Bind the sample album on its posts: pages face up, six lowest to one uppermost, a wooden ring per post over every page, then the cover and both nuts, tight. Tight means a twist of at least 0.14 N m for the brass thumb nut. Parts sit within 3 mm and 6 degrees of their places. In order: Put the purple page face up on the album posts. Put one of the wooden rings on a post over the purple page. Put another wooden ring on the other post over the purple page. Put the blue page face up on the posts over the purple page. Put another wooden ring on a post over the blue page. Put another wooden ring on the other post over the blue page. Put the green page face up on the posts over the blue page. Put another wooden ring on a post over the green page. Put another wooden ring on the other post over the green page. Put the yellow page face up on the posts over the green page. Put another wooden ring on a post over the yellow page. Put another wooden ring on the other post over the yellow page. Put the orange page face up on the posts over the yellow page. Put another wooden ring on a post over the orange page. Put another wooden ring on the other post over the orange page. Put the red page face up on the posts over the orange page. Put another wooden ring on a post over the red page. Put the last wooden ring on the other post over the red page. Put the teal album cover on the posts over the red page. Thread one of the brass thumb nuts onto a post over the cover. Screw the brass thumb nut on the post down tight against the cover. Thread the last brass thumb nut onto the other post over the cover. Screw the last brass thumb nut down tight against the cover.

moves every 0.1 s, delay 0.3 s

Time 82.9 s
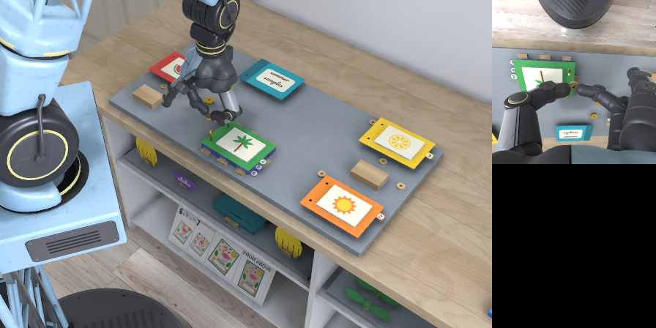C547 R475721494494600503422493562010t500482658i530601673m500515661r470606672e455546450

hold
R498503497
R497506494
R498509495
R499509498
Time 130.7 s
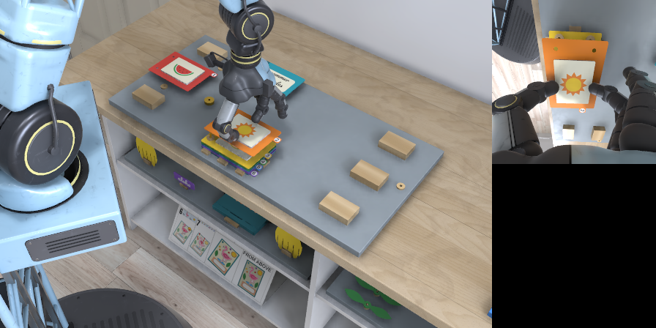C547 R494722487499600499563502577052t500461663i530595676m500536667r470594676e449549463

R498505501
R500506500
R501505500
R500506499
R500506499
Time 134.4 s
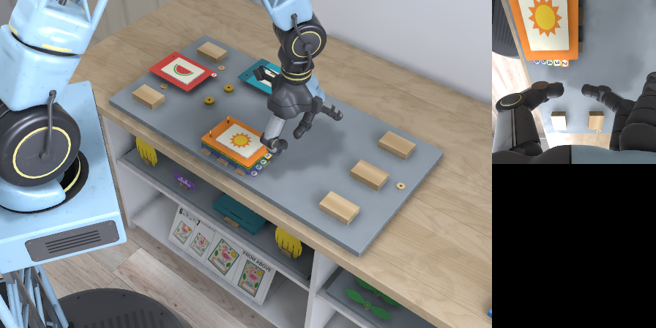C547 R521725479499600500569500573028t500471657i530625657m500522660r470624657e465555461

R553500481500504499500t500501499i500498501m500497499r500499501
R553500481501503498500t500501500i500500499m500501500r500500499
R552501482501503498500t500501499i500501500m500498499r500499500
R552503481501504498500t500502500m500501500r500501499
R549507483500504499500
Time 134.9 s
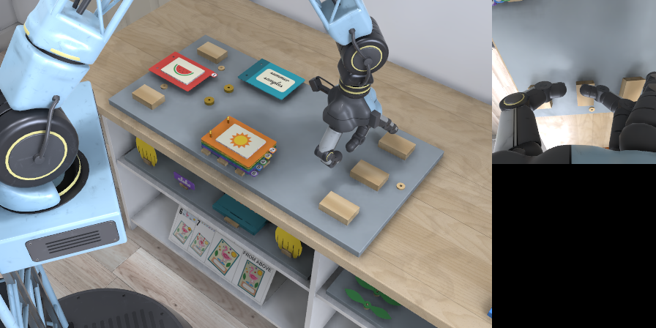C547 R549725469501600501573499568021t500475658i530623658m500519660r470624657e479562457

R543512485500503499500
R532518488501502498500
R521522491501502498500
R510521496
R504517499
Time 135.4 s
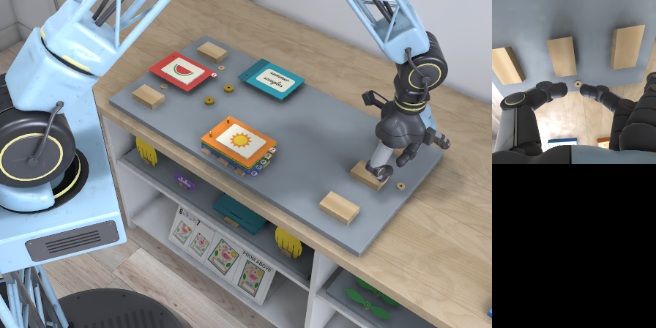C547 R574729461502600502577497564020t500477658i530625657m500520660r470625656e493573454

R500510500
hold
hold
R500503500
R500506500t500501500m500499500
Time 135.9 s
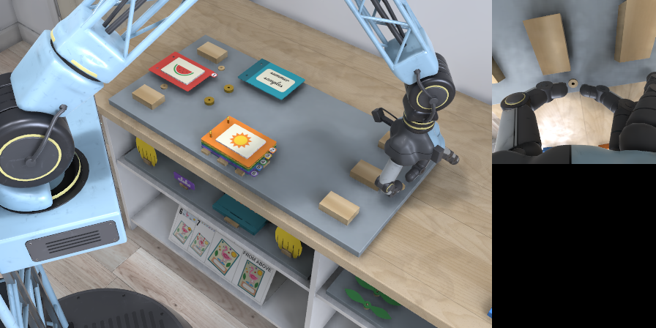C547 R578737460503600502578496563020t500477658i530625657m500520660r470625657e500580452

R500507500t500505500m500496500
R500505501
R499503500m500496500
R499502500t500504500m500496500
Rm500496500
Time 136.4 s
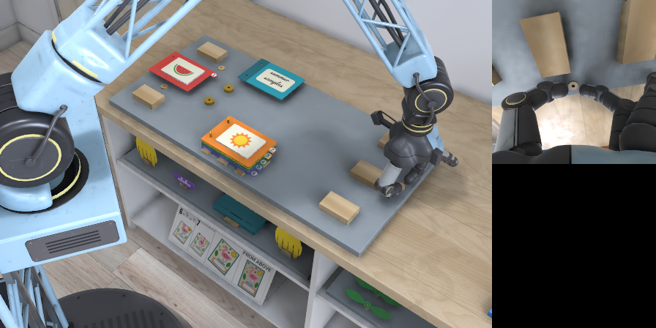C547 R578739460504600502578496563016t500479658i530625657m500518660r470625657e501581452

R500502501t500500501m500499500
Rt500500499i500498502m500498498r500498502
Rt500501498i500494505m500496497r500493506
Rt500501499i500493506r500493506
R500497501t500502499i500492506m500495498r500492506
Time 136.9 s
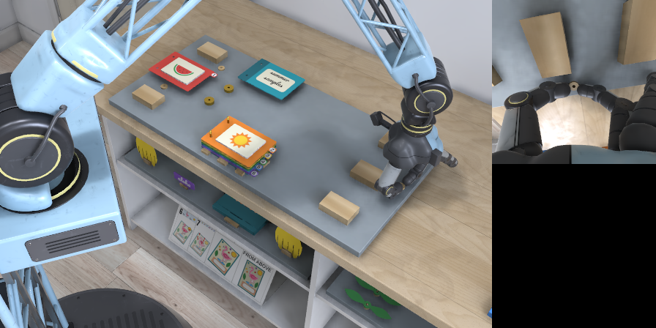C547 R578740460504600502578496563010t500482658i530625657m500515660r470625657e501581453

R500491501i500492506r500492506
R499481500500497500500t500503499i500492506m500496499r500492506e491489500
R497472501500493500500i500492505r500492505e486483498
R489464505500486500500i500492505r500492505e480475493
R479461508500481501500i500492505m500495498r500492505e474469489
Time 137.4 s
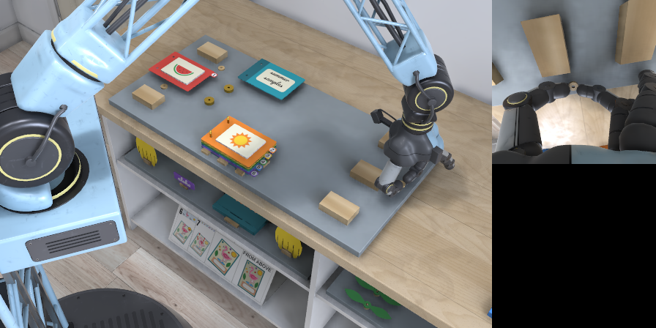C547 R578738460504600502578496563010t500481657i530614665m500515659r470614665e501580453

R465467512500477501500i500493504r500492504e470468490
R454477516501475501500e470470492
R448489519501475501500i500496502e472475494
R446495519500475501500e475479494
R445499519500475501500e478482495
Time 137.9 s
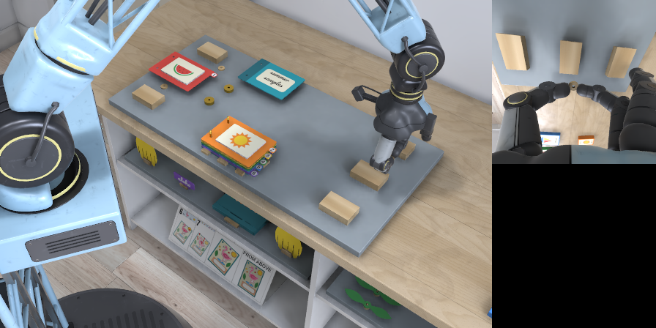C547 R567721464503600504555496583010t500481657i530603672m500515660r470602673e490567449

R445499519500475501500
R446499519500475501500
R445500520500475502500
R446500520500475501500
R446500519500475501500
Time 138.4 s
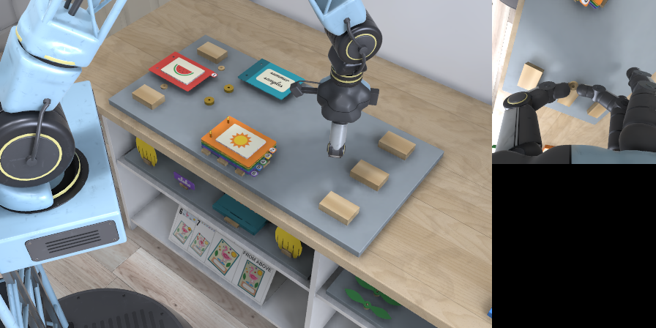C547 R539719473500600505513495599010t500481657i530600673m500515660r470600673e476556446

R445499519501475501500
R445499519501476502500
R445500518500476502500
R446500519500475501500
R449500518500476501500
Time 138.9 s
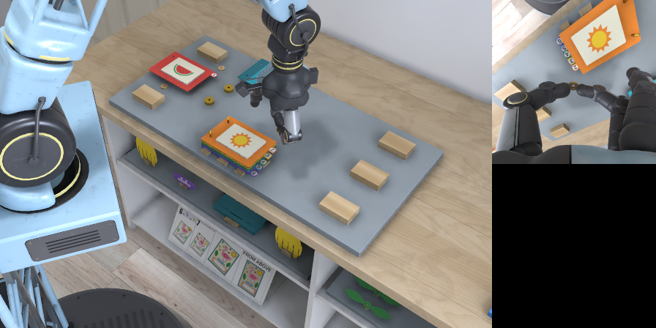C547 R511718482498600505468495595010t500481657i530600673m500515660r470600673e466550445

R452501517501478501500
R459502515501481501500
R466504512500484501500
R477507508500489501500
R486510504500494501500
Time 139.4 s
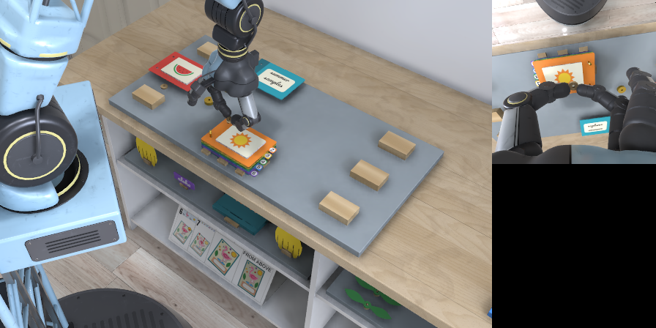C547 R484719491495600503433495574010t500481657i530600673m500515660r470600673e457546447

R494508501501497501500
hold
hold
R501500500
hold
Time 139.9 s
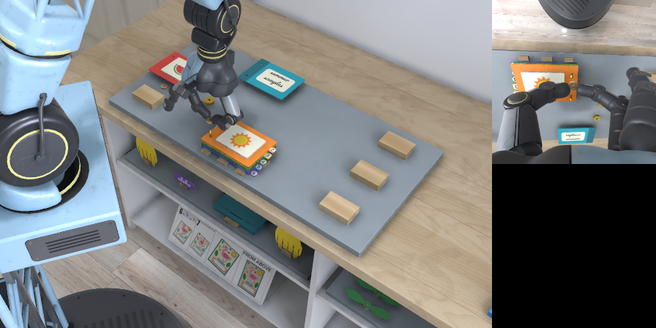C547 R475722494494600503423494563010t500481657i530600673m500515660r470600673e456547451

hold
R499503498
R498507497
R499510497
R500510499
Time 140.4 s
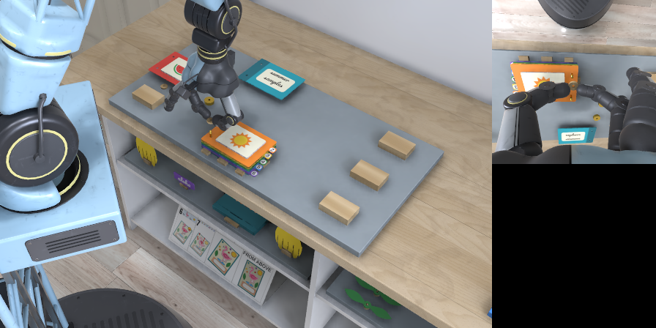C547 R475722494494600503423493563010t500481657i530600673m500515660r470600673e457547451

R500509499
R500507500
R499505500
R499505500
R500506500
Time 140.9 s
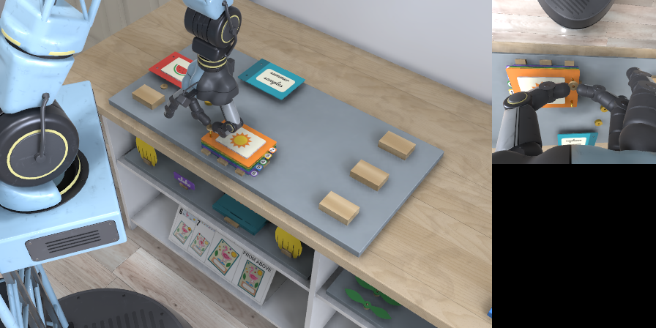C547 R475727493494600503423493563010t500481657i530600673m500515660r470600673e460549454

R500506499
hold
R500501500
R500500500
hold
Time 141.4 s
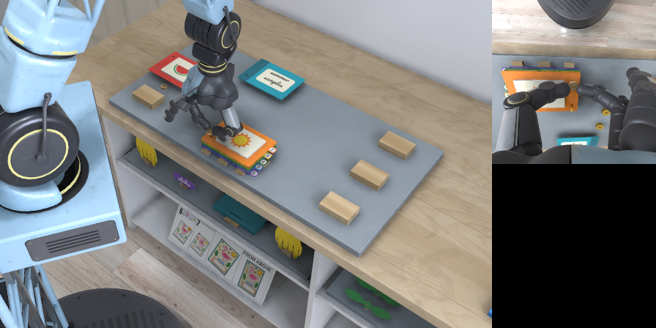C547 R475730493494600503423493563010t500481657i530600673m500515660r470600673e462551456

hold
R500503500
R500506500
hold
hold
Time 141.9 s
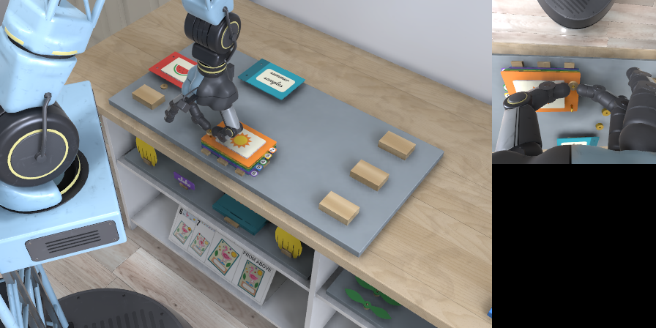C547 R475730493494600503423493563010t500481657i530600673m500515660r470600673e462551456

hold
hold
Rt500502500m500496498
R500499500t500501500m500499499
Rt500499500m500501500
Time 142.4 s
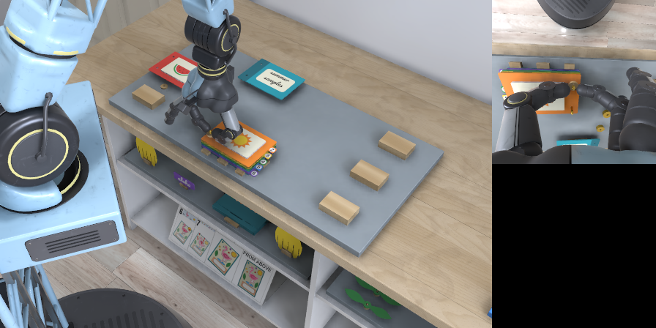C547 R475731493494600503423493563010t500481657i530600673m500515660r470600673e463552458

hold
Rt500498499m500502500
Rt500496500i500510494m500505500r500510494
Ri500515491m500505500r500517490
Ri500516490r500518489
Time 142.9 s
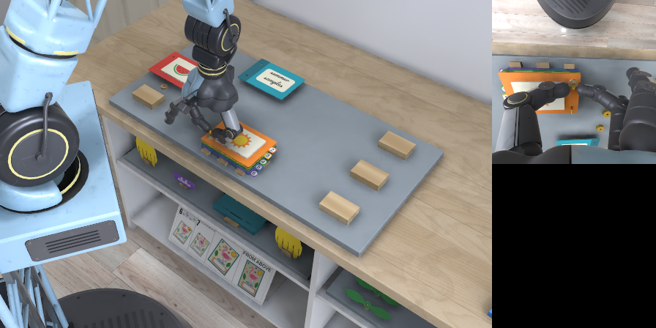C547 R475731493494600503423493563011t500481658i530600673m500515660r470600673e463552457

Ri500513491r500515490
Ri500510492r500509493
R500496500i500507494
R500491500r500503497
R497486504i500503498e484491496
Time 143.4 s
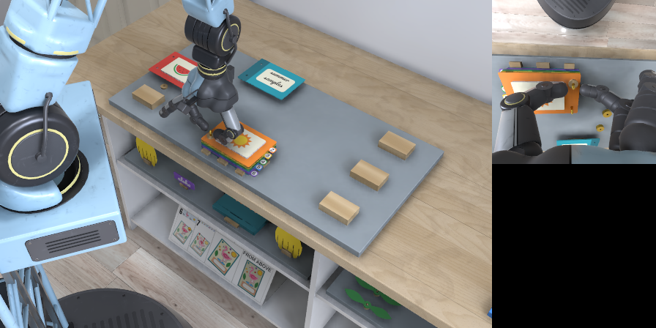C547 R475731493494600503423493563020t500477658i530618662m500520660r470621661e463552457

R492485512e481492500
R486488524e481494507
R480493533499500500500e483499516
R475497541
R471499544
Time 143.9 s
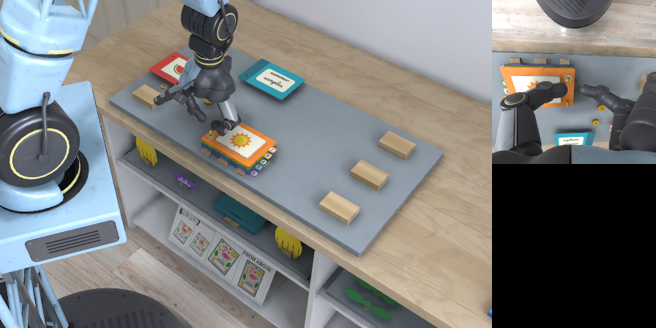C547 R473726496494600503423493563020t500477658i530625657m500520660r470624657e458549456

R472499545
R472500545
R472501545
R472502545
R473504542
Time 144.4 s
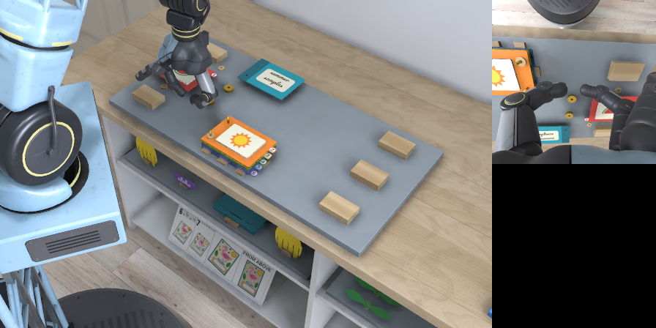C547 R459724517494600502423494563020t500477658i530625657m500520660r470625657e449550467

R476508539
R480512532
R485517523e492514525
R490518514e495513522
R495517508e500511516
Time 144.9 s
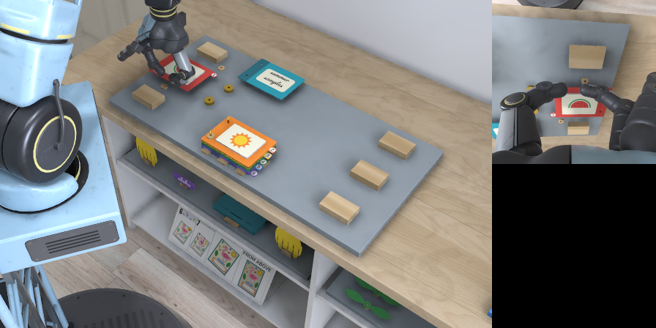C547 R445727538494600502423494563020t500477658i530625657m500520660r470625657e442555480

R499512502
R500506499
hold
hold
hold
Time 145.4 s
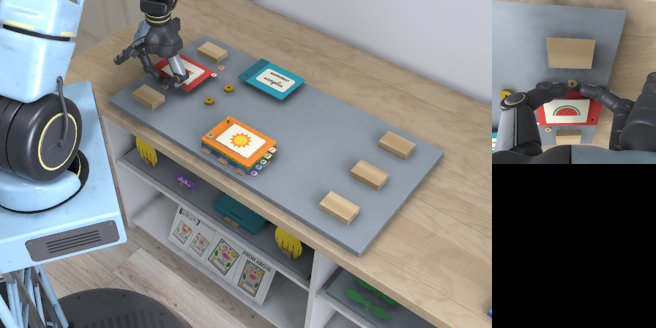C547 R441735544494600502423494563020t500477658i530625657m500520660r470625657e440562491

R500500500
R499501500
R499504500
R500506500
R500508500
R500508500t500502500m500498500
R500507499t500505500m500495500
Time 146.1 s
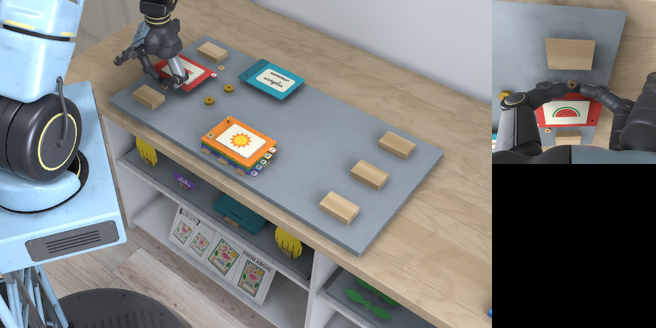C547 R441736544494600502423494563020t500477658i530625657m500520660r470625657e440562491

R500505499t500505500
R500503499t500504500m500495500
Rt500504500m500495500
Rm500495500
Rt500499500m500498499
